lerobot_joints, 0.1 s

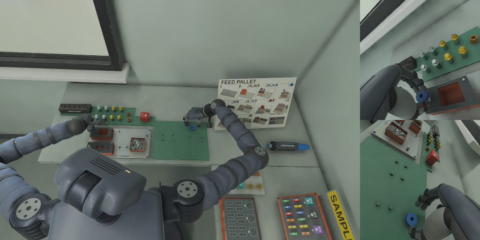R joints 66 66 -76 84 114 -59 -62, 533 -340 45, 0 0 -100, 38 93 0, 40, tips 15 19 125, 24 75 126, 6 75 126, -10 40 66, -21 39 60. L joints 75 51 -87 117 40 -78 80, 537 195 81, 2 1 -100, -99 -14 -2, 18, tips 15 -31 124, 24 -61 125, 6 -66 125, -10 -43 56, -22 -42 51. Torso joints 679. Camera -82 -153 1062, 54 -10 -84, -11 -99 5
{"right_j1.pos": 65.7, "right_j2.pos": 65.8, "right_j3.pos": -76.4, "right_j4.pos": 84.4, "right_j5.pos": 113.5, "right_j6.pos": -58.8, "right_j7.pos": -61.6, "right_grip.pos": 42, "right_thumb_x.pos": 15.0, "right_thumb_y.pos": 19.1, "right_thumb_z.pos": 124.7, "right_index_x.pos": 23.6, "right_index_y.pos": 74.7, "right_index_z.pos": 125.8, "right_middle_x.pos": 6.3, "right_middle_y.pos": 74.6, "right_middle_z.pos": 125.7, "right_ring_x.pos": -9.9, "right_ring_y.pos": 40.3, "right_ring_z.pos": 66.4, "right_little_x.pos": -21.1, "right_little_y.pos": 38.8, "right_little_z.pos": 59.7, "left_j1.pos": 75.3, "left_j2.pos": 51.0, "left_j3.pos": -87.4, "left_j4.pos": 117.1, "left_j5.pos": 40.1, "left_j6.pos": -77.9, "left_j7.pos": 79.6, "left_grip.pos": 19, "left_thumb_x.pos": 15.4, "left_thumb_y.pos": -30.6, "left_thumb_z.pos": 124.1, "left_index_x.pos": 23.7, "left_index_y.pos": -61.2, "left_index_z.pos": 124.5, "left_middle_x.pos": 6.4, "left_middle_y.pos": -65.6, "left_middle_z.pos": 125.5, "left_ring_x.pos": -10.5, "left_ring_y.pos": -42.9, "left_ring_z.pos": 55.9, "left_little_x.pos": -21.9, "left_little_y.pos": -41.6, "left_little_z.pos": 51.1, "t1.pos": 679.3}

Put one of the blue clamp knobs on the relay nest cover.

{"right_j1.pos": 65.7, "right_j2.pos": 65.8, "right_j3.pos": -76.4, "right_j4.pos": 84.4, "right_j5.pos": 113.5, "right_j6.pos": -58.8, "right_j7.pos": -61.6, "right_grip.pos": 43, "right_thumb_x.pos": 15.0, "right_thumb_y.pos": 19.1, "right_thumb_z.pos": 124.5, "right_index_x.pos": 23.6, "right_index_y.pos": 75.0, "right_index_z.pos": 125.6, "right_middle_x.pos": 7.0, "right_middle_y.pos": 74.9, "right_middle_z.pos": 125.2, "right_ring_x.pos": -10.0, "right_ring_y.pos": 39.9, "right_ring_z.pos": 66.3, "right_little_x.pos": -20.4, "right_little_y.pos": 38.8, "right_little_z.pos": 59.7, "left_j1.pos": 74.8, "left_j2.pos": 50.9, "left_j3.pos": -87.6, "left_j4.pos": 116.9, "left_j5.pos": 39.6, "left_j6.pos": -77.6, "left_j7.pos": 79.7, "left_grip.pos": 3, "left_thumb_x.pos": 16.4, "left_thumb_y.pos": -54.9, "left_thumb_z.pos": 115.2, "left_index_x.pos": 22.2, "left_index_y.pos": -53.0, "left_index_z.pos": 121.9, "left_middle_x.pos": 5.9, "left_middle_y.pos": -50.1, "left_middle_z.pos": 118.6, "left_ring_x.pos": -10.2, "left_ring_y.pos": -42.6, "left_ring_z.pos": 55.9, "left_little_x.pos": -21.1, "left_little_y.pos": -40.8, "left_little_z.pos": 51.8, "t1.pos": 679.3}
